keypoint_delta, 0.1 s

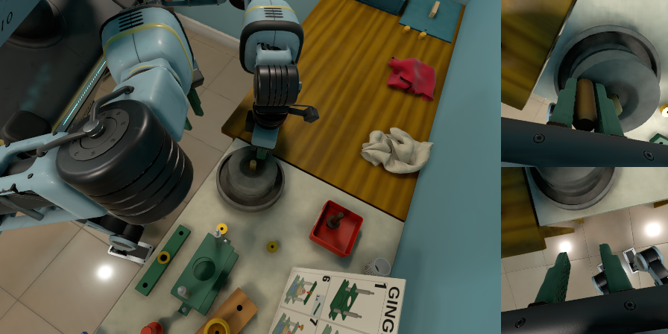R -93 513 403, 27 95 -15, -47 -1 -88, 37. L 71 565 360, 1 100 0, -20 0 -98, 20. Base. Camera 665, 7 87 48, 100 -8 0

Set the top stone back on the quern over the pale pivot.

R499500500501499500501500500 L500501503502500514494501475
